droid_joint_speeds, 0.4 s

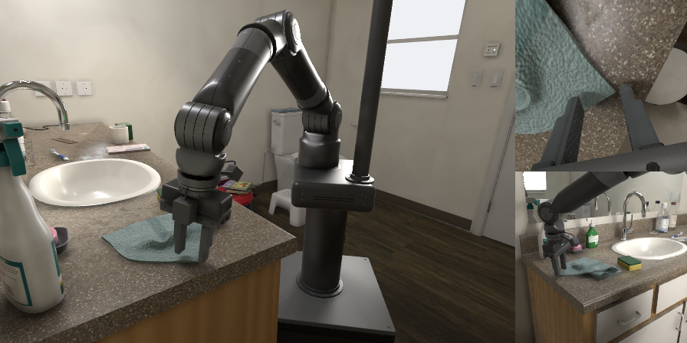R joints -63 52 14 70 -23 60 8, 307 671 838, 14 -3 -99, -96 23 -14, 38. Camera 135 1127 1139, 12 -95 -30, -99 -13 2

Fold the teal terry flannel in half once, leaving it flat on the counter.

[-0.02, 0.02, -0.01, 0.04, -0.01, -0.05, 0.03, 0.67]
